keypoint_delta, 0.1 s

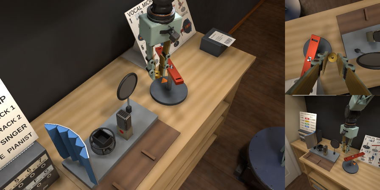R 60 709 753, 0 100 -1, -88 -1 -48, 31. Base. Camera 1711, 0 75 66, 100 0 0

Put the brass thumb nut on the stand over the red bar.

R522482526469500492531500512 B500500500
